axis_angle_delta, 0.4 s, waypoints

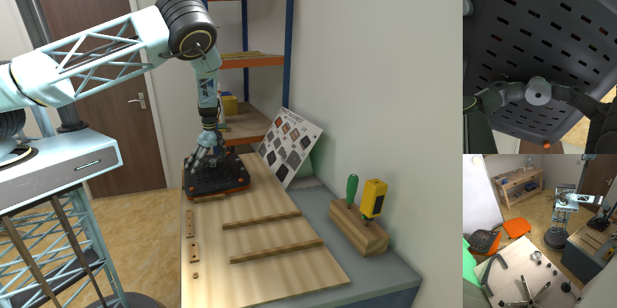R 83 663 81, -1 -3 -100, -23 -97 3, 33, tips 0 -32 158, 30 119 162, 0 25 159, -30 119 162. Base. Camera 798 -8 588, -60 68 -43, 77 64 -5

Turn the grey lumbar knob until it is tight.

position: -0.1 0.0 0.1; rotation: 0.00 -0.01 -1.00 27.4; gripper: 1.8; thumb: 0.0 0.3 -0.1; index: 0.0 -1.2 0.9; middle: 0.0 -0.4 -0.2; ring: 0.0 -1.4 0.9
base: 0.0 0.0 0.0
